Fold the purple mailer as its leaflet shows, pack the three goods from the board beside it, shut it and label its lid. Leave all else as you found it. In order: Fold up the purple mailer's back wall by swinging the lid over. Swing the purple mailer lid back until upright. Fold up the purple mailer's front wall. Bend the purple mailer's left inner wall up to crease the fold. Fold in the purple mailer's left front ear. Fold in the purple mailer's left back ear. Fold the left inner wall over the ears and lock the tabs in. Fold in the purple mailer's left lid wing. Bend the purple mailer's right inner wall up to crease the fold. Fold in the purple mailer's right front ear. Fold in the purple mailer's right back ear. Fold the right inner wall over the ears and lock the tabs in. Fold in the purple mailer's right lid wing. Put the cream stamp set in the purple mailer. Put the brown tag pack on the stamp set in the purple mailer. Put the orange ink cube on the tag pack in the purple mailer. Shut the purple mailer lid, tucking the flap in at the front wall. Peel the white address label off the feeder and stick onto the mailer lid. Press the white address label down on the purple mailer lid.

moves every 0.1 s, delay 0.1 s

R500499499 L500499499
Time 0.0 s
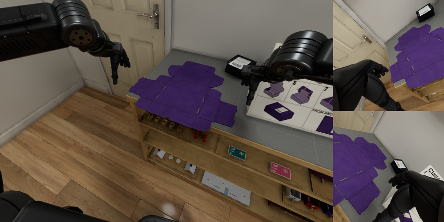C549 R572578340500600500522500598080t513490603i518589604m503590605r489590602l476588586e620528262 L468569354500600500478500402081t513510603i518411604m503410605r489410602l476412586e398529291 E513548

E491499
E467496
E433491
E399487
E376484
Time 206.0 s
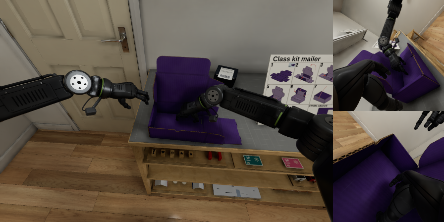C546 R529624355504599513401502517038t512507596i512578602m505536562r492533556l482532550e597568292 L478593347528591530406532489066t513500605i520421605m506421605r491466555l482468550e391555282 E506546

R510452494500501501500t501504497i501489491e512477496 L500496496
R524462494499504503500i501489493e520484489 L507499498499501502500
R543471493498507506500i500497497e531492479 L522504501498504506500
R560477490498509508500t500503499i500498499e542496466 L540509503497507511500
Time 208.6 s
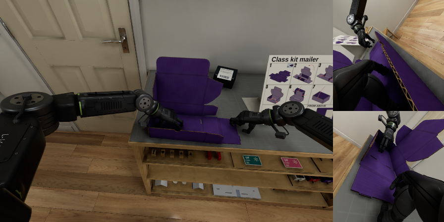C546 R584628347481598510414479546022t513515591i513563591m505536562r492534556l482533550e624572264 L509629350504598519400503508081t511512603i520411604m505411605r491466555l482468550e424565309 E506546

R499500501
R498500502 Lt504496502m501497502
R498500503 Li501500500
Lt504496502
Lt505496501m501497501
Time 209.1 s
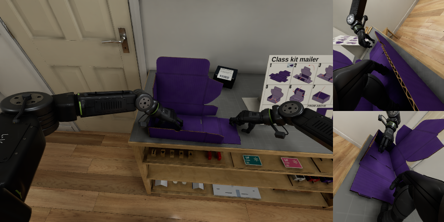C546 R584628347482598510414479546022t513515591i513563591m505536562r492534556l482533550e624572265 L509629350504598519400503508081t511511603i520411604m505411605r491466555l482468550e424565309 E506546

hold
hold
R498504499
R497508497 Lt505497502
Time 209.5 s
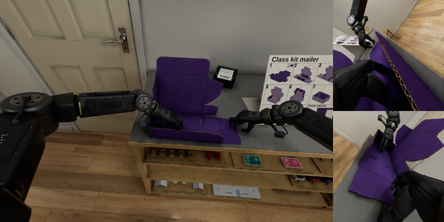C546 R584628347482598510414479546022t513515591i513563591m505536562r492534556l482533550e624572265 L509629350505598519400504508081t512510603i520411604m505411605r491466555l482468550e424565309 E506546

R495511496
R494510497
R495507499 Lm501497500
hold
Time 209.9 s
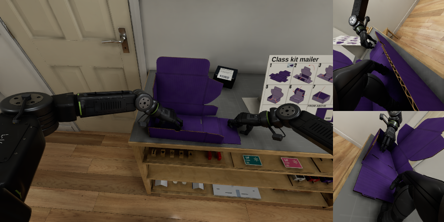C546 R582631346481598510414479546022t513516591i513563591m505536562r492534556l482533550e624573264 L509629350505598519400503508081t512511603i520411604m505411605r491466555l482468550e424565309 E506546

Lm501496500
R499503500
Li500501500
Lt506495502
R497502502t502499501
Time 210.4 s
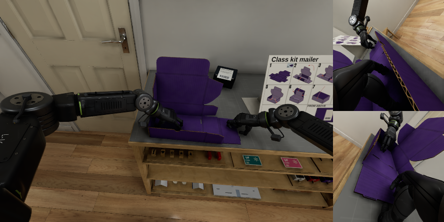C546 R582631346482598510414479546021t513516590i513563591m505536562r492534556l482533550e624573264 L509629350504598519400503508081t512511603i520411604m505411605r491466555l482468550e424565309 E506546

R494502503
R492502505 Li500499500
R491501506
R493500506500500501500
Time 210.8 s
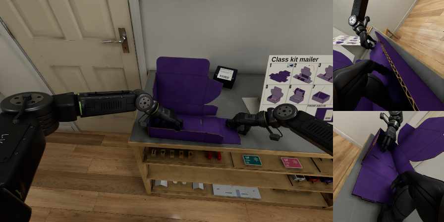C546 R580631347482598510414479546022t514515590i513563591m505536562r492534556l482533550e623573265 L509629350504598519400503508081t512511603i520412605m505411605r491466555l482468550e424565309 E506546

R494498506e498497504 Lm502495501
R495496504501500503500t500503500 Lt507494502
R495493503502499503500t499504499
R496491502502499504500t499506498
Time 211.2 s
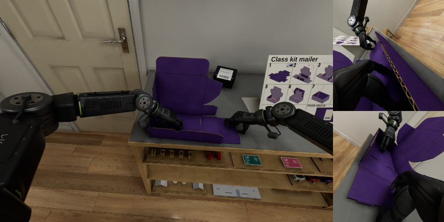C546 R579630348481598510414479546026t515511592i513563591m505536562r492534556l482533550e622573267 L508629350505598520400503508081t512511603i520411604m505411606r491466555l482468550e423565309 E506546

R496488502502500504500t499507498
R495485502503500505500t500508497 Lm502494500
R492480502504499507500t500509497 Lt506493502
R487476502505499509500t500510496
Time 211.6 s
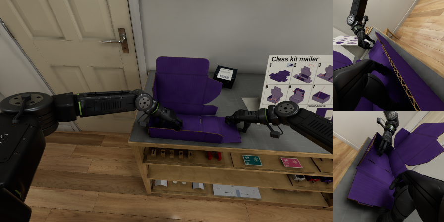C546 R579626348477597512414474545027t514510592i513563591m505536562r492534556l482533550e623572265 L508629350505598520400503508081t513511603i520411604m505411606r491466555l482468550e423565309 E506546

R483475502505499510500t500509497 Lm502494499
R478476502505499510500
R474479503505498510500 Li501500500m502494499
R471484504504498509500t501505499
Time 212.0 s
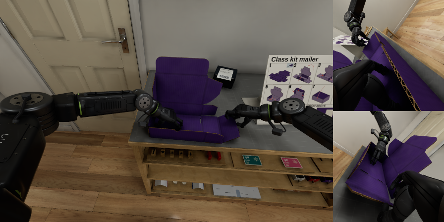C546 R574618349467593517417463542020t513517589i513563591m505536562r492534556l482533550e624572264 L508629350504598520400503508081t513512603i520411604m505411605r491466556l482468550e423565309 E506546

R470488504504498509500t502503500 Lt506492502m502494500
R469492503504499508500t501501501e495506505
R472495502504499508500e495507505
R489489500503499506500t500500501 Lt506492503m501499501
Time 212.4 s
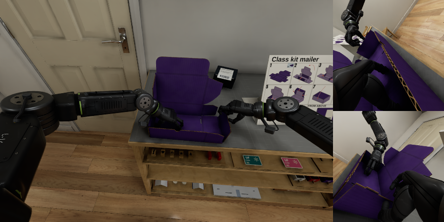C546 R564613350457588521421452538018t514519589i513563591m505536562r492534556l482533550e623574265 L509629350503598519400502508081t513511603i520411604m506407605r491466555l482468550e424565309 E506546

R508480498t500499501
R522470495t500499501 Lt506491503m500502501
R526468493t500499501 Lm500503501
R520475490498502500500t500498501 Lm500504501
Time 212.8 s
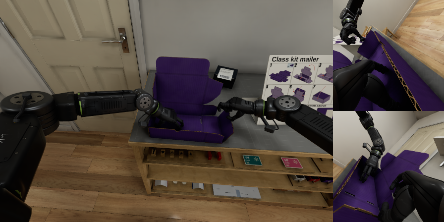C546 R564607349453585523423447536019t514518590i513563591m505536562r492534556l482533550e624573263 L509629350504598519400502508081t513511603i520411604m506405605r491466555l482468550e424565309 E506546

R514483489496505501500t500498500 Lm500505501
R508490486493509502500t500498500
R506495483490512503500 Lm500506502
R504498480487514504500 Lt506491503m500507502
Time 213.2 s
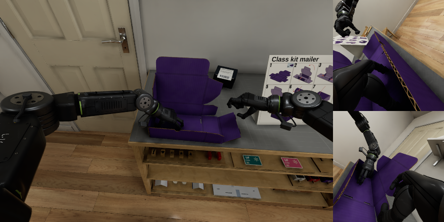C546 R570600345453585522425448542021t514516591i513563591m505536562r492534556l482533550e628569258 L509629350504598519400502508081t513511603i520411604m506406604r491466555l482468550e424565309 E506546

R502500479486515505500 Lm500508502
R502501479486516505500 Lt506490503m500509502
R501502480486516504500 Lm500510502
R501502482487514504500
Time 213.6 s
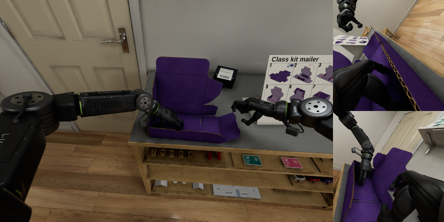C546 R571599338452586517437452561022t514515591i513563591m505536562r492534556l482533550e632565249 L509629350504598519400502508081t512512603i520411604m506406604r491466555l482468550e424565309 E506546

R500502485489512503500 Lm500511502
R500501490493508502500 Lt507489503m500512502
hold
R499500499 Lt507488503m500513502
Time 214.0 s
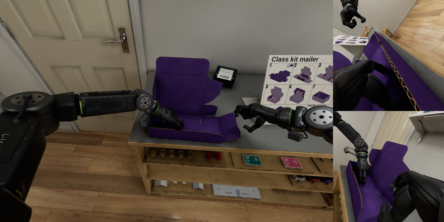C546 R572600333451586513449459576022t514515591i513563591m505536562r492534556l482533550e634561243 L509629350504598519400502508081t512512603i520411604m505407604r491466555l482468550e424565309 E506546

hold
Lt507487503m500513502
hold
Rt500498503i500503505m500500504 Lm500513503
Rt500492510i501511511m499504519 Lt507486504
Rt501483513i503519512m499524537
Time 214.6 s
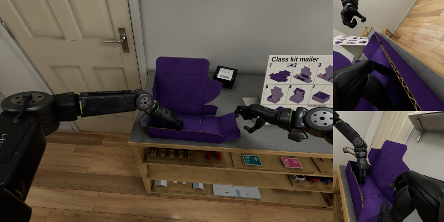C546 R572600332451586513450460577023t514515591i513564593m505536563r492534556l482533550e634561243 L509629350504598519400502508081t513512603i520411604m505410605r491466555l482468550e424565309 E506546

Rt499478508i506518507m501544536
Rt500484503i504510502m501543521 Lt506486503
Rt499492500i503505500m501530506 Lm501508502
Rt499496499i502503499m500515500 Lm501507502
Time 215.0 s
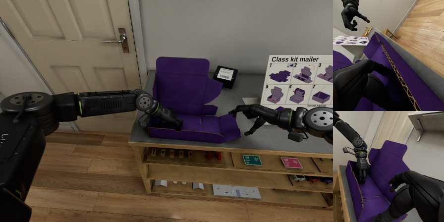C546 R572600332451586513450460577075t513493604i518586605m505575605r492534556l482533550e634561243 L509628350504598519400503508081t513511603i520411604m504413605r491466555l482468550e424565309 E506546

hold
Rt500499500 Lm501506502
Li501499499
Ri500503499 Lm502505502
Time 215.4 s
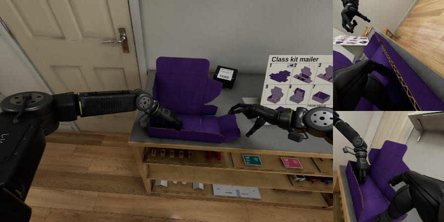C546 R572600332451586513450460577080t513489603i520586605m505590605r492534556l482533550e634561243 L509628350504598520400503508081t513511603i520411604m504413605r491466555l482468550e424565309 E506546

hold
Lm502504502
hold
Rt500502501i500499500m500499500 Lt506488503m502503502
R498502496498503501500t500508501i500493501m500493500 Lt505489503
R496504490496507502500t500512501i500489500m500488500 Lm502502502
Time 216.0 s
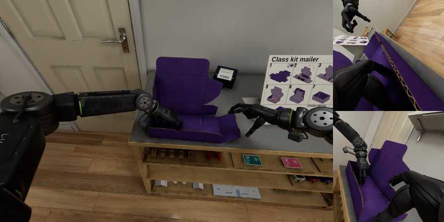C546 R572600332451586513450460577080t513490603i520587605m505590605r492534556l482533550e634561243 L509628350504598520400503508081t513511603i520412605m505413605r491466556l482468550e424565309 E506546

R494506483494512502500t500513500m500488500
R492507478493516503500t500511500i500496498m500488500 Li500498499m502501502
R490509474492518503500t499505500i500494499m500489500 Li500497498
R488510473492518504500t500506500i500495500m500495500 Li500496498m502500501
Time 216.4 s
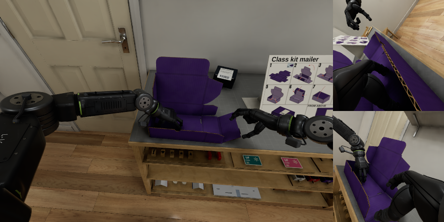C546 R570602327451586514460464584057t513505604i520575605m505575605r492534556l482533550e635559238 L509628350504598520400503508081t513511603i520412605m505413606r491466555l482468550e424565309 E506546

R487512472491518504500t500504500i500495500m500496500
R487513472491518505500t500506500 Lt505490502i501496498m503500501
R487515474492518504500t500499500i500499500m500499500 Li501496497m503499501
R487517477494516504500t500504500i500497500m500497500 Li500495497
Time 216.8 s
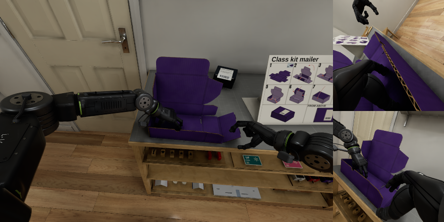C546 R566606318450585516481472594045t513511605i520569605m505568605r492534556l482533550e636557232 L509628350504598520400503508081t513510603i520411604m505412606r491466555l482468550e424565309 E506546

R488522482496512503500t500499500i500498500m501500500 Lm503499501
R488528487 Lm503498501
R488536492499503501500t500499500m500501500 Li500499500
R489541497 Lt505491502i500501500
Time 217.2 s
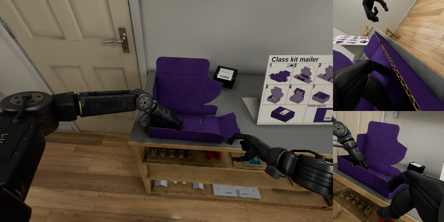C546 R562613311450585519497477597043t513511605i520567605m506567605r492534556l482533550e636558230 L509628351504598520400502508081t513510603i520409604m505412606r491466555l482468550e424565309 E506546

R492535510e496519523
R496522526502501501500e495517526 Lm503498500
R498509539503501501500e494513530 Lm503497500
R496503544503501501500
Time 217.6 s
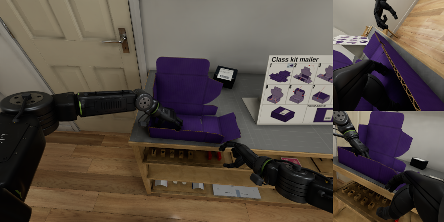C546 R559624313449584519498476597044t513511605i520567605m505568605r492534556l482533550e634565237 L509629350504598520400502507081t513510603i520410604m505411606r491466555l482468550e424565309 E506546

R492498544502500502500 Lt504492502i500501501
R488495543500500502500
R479490534496500499500 Lm503497501
R469486520490499494500 Lm503496501
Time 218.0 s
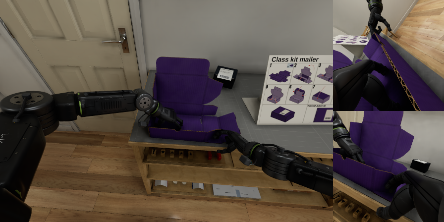C546 R557624327447582521499474597043t513511605i520567605m505566605r492534556l482533550e631568248 L509628350503598520400502507081t513510603i520410604m505411605r491466555l482468550e424564309 E506546

R465485509485498491500i501503500
R467487503481498490500 Lt504492502
R473489502480497490500e480473544 Lm503495500
R478491503479497491500e479471541
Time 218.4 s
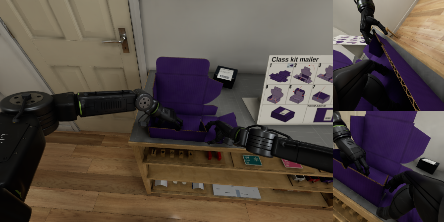C546 R546620332454588508496489599043t513511605i519567605m505567605r492534556l482533550e627564263 L509628350504598520400502507081t513510603i520411604m505412606r491466555l482468550e424565309 E506546

R481494506479497491500
R481497508480497491500 Lm503494500
R481500509481497491500 Lt504493502
R482501508483497491500i501500501
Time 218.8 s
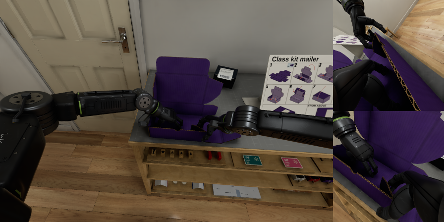C546 R540618333464592485493513599044t513511605i520568605m505568605r492534556l482533550e619555277 L509628350504598520400502507081t513510603i520411604m505411605r491466555l482468550e424564309 E506546

R487501506488498493500 Lt503493501
hold
Ri500499500 Lt503494501m503493499
hold
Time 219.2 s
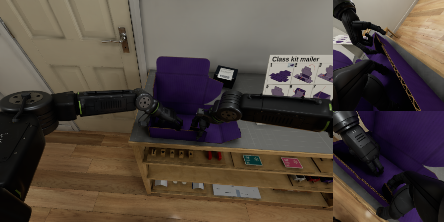C546 R535618335472591470492529595044t513511605i521569606m505568605r492534556l482533550e611552285 L509628350503598520400502507081t513509603i520411604m506411606r491466555l482468550e424564309 E506546

hold
Ri500499499 Lt503495501m502496500
Ri500498499 Lt503496500
Lm501498500
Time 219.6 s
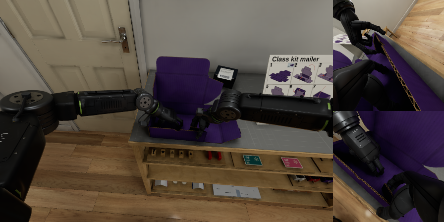C546 R535618335473591470492529595044t513511605i521568605m505568605r492534556l482533550e611552286 L509628350503598519400501507081t513509603i520411604m506407605r491466555l482468550e424564309 E506546

R501501500i499499500
Ri499499500 Lt505496501m500500501
Lt505496501i501501500m500502501
Lt504496500
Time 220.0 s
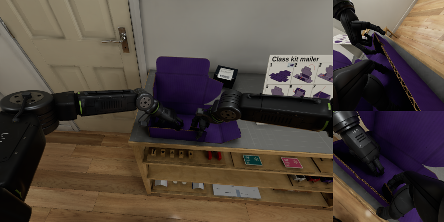C546 R535618335472591470492529595044t513511605i520568605m505568605r492534556l482533550e611552286 L509628350503598519400501508081t513511602i519411604m507406604r491466555l482468550e424564309 E506546

Lm500503501
Lm499503501
Li502501500m499504501
Lm499505501
Lm499506502
Lt504495502
R500501500499500500500t500503500m500497500 Lt504494502i502503501m499507502
R499501500t500509500i501500500m500491500 Li502505502m499508502
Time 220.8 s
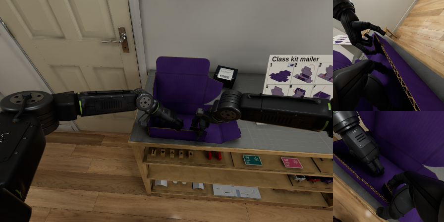C546 R535618335472591470492529595044t513511605i520568605m505568605r492534556l482533550e611552285 L509628350503598519400502508081t512512601i519411604m506407604r491466555l482468550e424564309 E506546

R497502499498501499500t500504499i500498500m500498499 Li502506502
R496502499498501499500t501513497i499492499m500496498r500500498l501500499 Lt504493502i502508502m498508502
R495503499497501499500t502524493i499486498m500492497l501500498 Li502509502
R495503499497501499500t503529489i499483497m500487496r500500497 Li502510503m499508502
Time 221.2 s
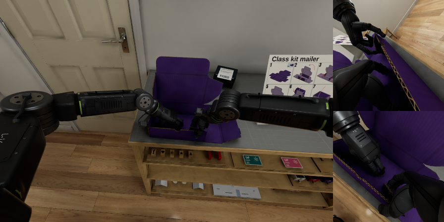C546 R534618334473591468493531595032t513519604i520565605m505562604r492534555l482533550e610552286 L509628350504598519400502508081t512512602i519412604m505409605r491466555l482468550e424564309 E506546

R495503499497501499500t502518493i499490498m500492497l501500498 Li502512503
R495503500497501499500t503521491i499488497m499490497r500500498l501500498
R495503501t504518492i499491498m500494499r500500498
Rt504518493i500491498m500493499r500500498l500500498 Li502511502m501505501
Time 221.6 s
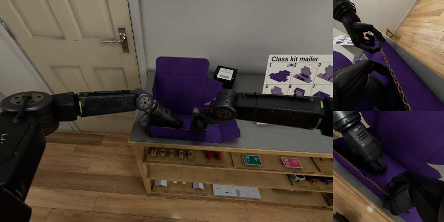C546 R533619334473590466495534594007t512532601i519553603m505551601r492533552l483533547e608552288 L509628350504598519400503508081t512512602i519413605m504412606r491466555l482468550e424565310 E506546

R496503500499500500500t503514495i500494499m500495500r500500498l500500498 Lm501504501
Rt503509498i500498500m500498501r500500498 Li502511502
Rt502504499i500501500m500501501r500500498l500501498
Rt502501500i501502501m500502501r500501498 Lm501503500
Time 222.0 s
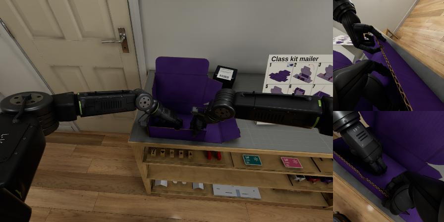C546 R533619334473590465496535594008t513531602i519552604m505550602r492533550l483533545e607552288 L509628350504598519400503508081t513512602i520414605m504412606r491466555l482468550e423565309 E506546

Rt501499500i501503501m500503501 Lm501502500
Rt501497501r499501500l500501500 Lt504494501
Rt500498501i500499500m500501501r499501501l500501501 Lm501502501
Rt499498501m500500501r500501502l500500502
Rt499494502i500501501m500503502r500499506l500499506 Lt503495501i502512503m501502501
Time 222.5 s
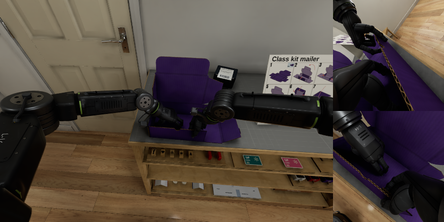C546 R532619333473590465495535593013t514528603i520555605m505553604r491534549l482534544e607552288 L509628350504598519400502508081t513511602i520413605m505412605r491466555l482468550e424564309 E506546

Rt499495501
Lm501501500
Rr500500502 Lt503496500
Rt500499500
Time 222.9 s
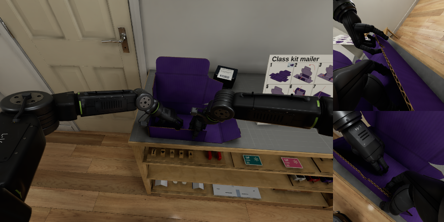C546 R532619333473590465495536593020t512523605i520557606m505556606r491533554l482533549e607552288 L509628350504598519400502507081t513511602i520413605m505411606r491466555l482468550e424564309 E506546

Rt500497500i500502500m500502500
R500498501t500492500i500508499m500507500 Lt503496501m502501500
R500495501t500493500i500509499 Lt503495501
R501487502503500501500i500507499 Lt503495502
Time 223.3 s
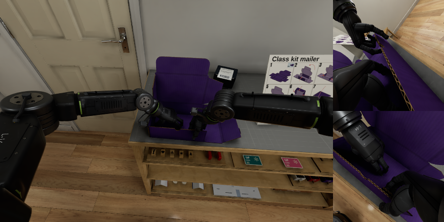C546 R532619333473590465495536593027t512520605i520560606m505559606r492533555l482533550e607552288 L509628350504598519400503507081t513511601i520413605m505411605r491466555l482468550e424564309 E506546

R503479503507499502500i500502500
R510476504513499505500i500498500e520491482 Lt504494502m500500501
R517477504516499508500 Li501511502
R524480504518500510500i500497500
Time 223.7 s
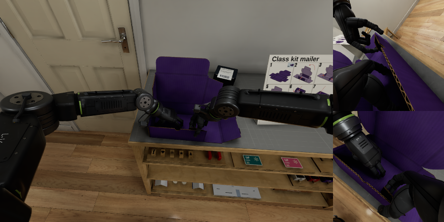C546 R533613335472591471494529596036t512515604i520566605m505563606r492534555l482533550e610550286 L509628350504598519400503507081t513511602i520414605m506411605r491466555l482468550e424564309 E506546

R528481505517499510500
R533484507517499509500 Lm499499500
R537486509516498508500
R540488510516497508500
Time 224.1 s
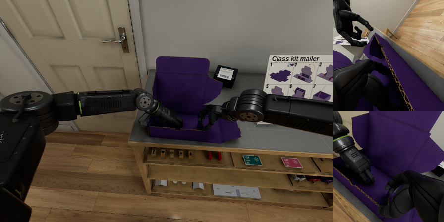C546 R542606337461592490491508599035t512515604i520563605m505563606r492534555l482533550e621550274 L509628350504598519400503508081t513511602i520414605m506411606r491466556l482468550e424564309 E506546

R541490512514497508500e520502466 Lt504495501
R539493520510498506500e512498480
R538495530506498504500
R538497539503498503500
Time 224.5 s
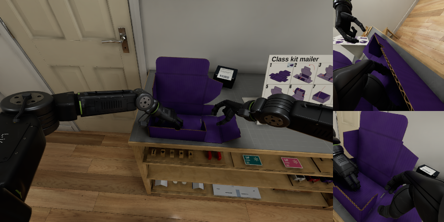C546 R555603341453588503488490599035t512515604i520563605m505563606r492534555l482533550e628552262 L509629350504598519400502508081t513511602i519414605m505411605r491466555l482468550e424565309 E506546

R539497543502498503500 Lt504496501m500499500
R537497540502499503500
R531497533501499503500
R519498520
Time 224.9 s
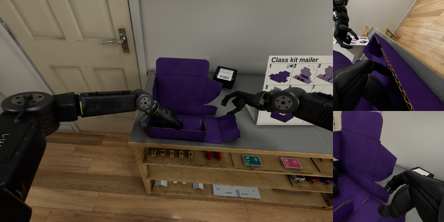C546 R569603355450586505486487598035t512515604i520563605m505563606r492534555l482533550e626553265 L509629350504598519400502508081t513511602i519414605m505410605r491466555l482468550e424565309 E506546

Li502511502
hold
R499500501
hold
hold
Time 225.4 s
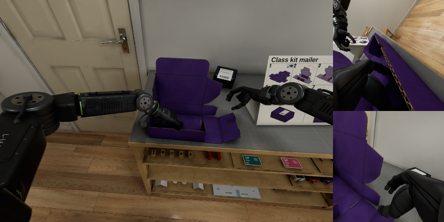C546 R573602360448585505486486598035t512515604i520563605m505563606r492534555l482533550e625556267 L509629350504598519400503508081t513511602i519414605m505410605r491466555l482468550e424565309 E506546

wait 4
R502507515500500501500t500505500i500496500m500495499
R504514531500500502500t500510500i500491500m500489499
R504525546500500503500t500512500i500489500m500488500 Li503511503
R501533552499500504500t500511500i500489500m500490500
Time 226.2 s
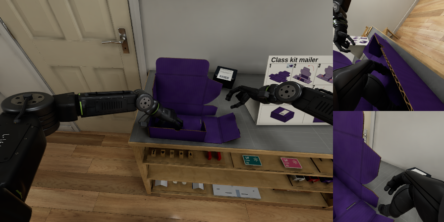C546 R574603362448585505486486598030t512518605i520561605m505560605r492534555l482533550e623558270 L509629350504598519400503508081t512511602i519414605m505410605r491466555l482468550e424565309 E506546

R494540547500501504500t501508498i500497499m500497499r500500499 Li503511502
R487544538500501503500t500501500i500499500m500498500r500501500
R481544524500501502500t500502499i500499500m500499500r500501500
R477541512t501514495i499492498m500492497r500500499l500500499e472522517 Li502511502
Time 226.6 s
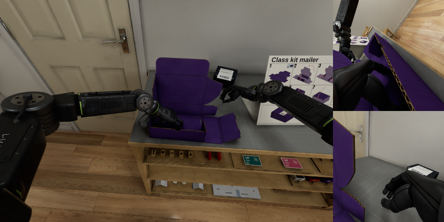C546 R573615379443582504486486598007t513530604i520551605m505550605r492534555l482533550e610569283 L509629350504598519400503508081t513511602i520414605m505410605r491466555l482468550e424565309 E506546

R478529492498502500500t500500501i500499500m500499500r500499500l500499500
R481515474496503500500t500502500i500499500m500498500
R484505460494504498500t502511495i499494498m500494497r500500498l501500499
R484501455494504496500t501500500i500501500m501500500r500501500l501500500
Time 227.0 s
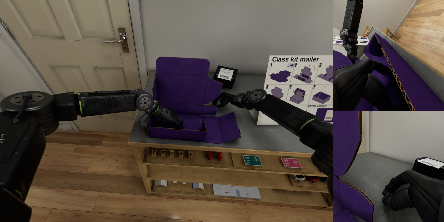C546 R567625381443582503487487598000t513535603i520547604m505546604r492533555l482533550e607573285 L509628350504598519400503507081t513511602i520414605m505410605r491466555l482468550e424565309 E506546

R483500459494505493500t499494502i501502501m500504501
R482499464494505490500t499492503m500504502l500500501
R481499469495505488500t499493502r500500501e493437512
R481498475496505487500t500495502e486446514
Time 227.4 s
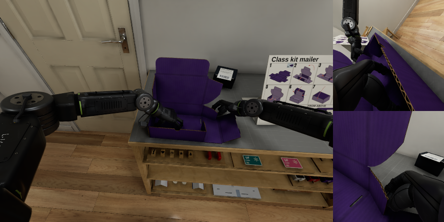C546 R560626365449586501493495600002t512533604i520548605m505547605r492534555l482533550e614559281 L509629350504598519400503508081t513511602i520414605m505410605r491466555l482468550e424565309 E506546

R480497479497505486500t500496501e491474508
R477496486499507485500t501497501
R471494492501509483500
R466494498503511482500t501501499i499499500 Li501511503
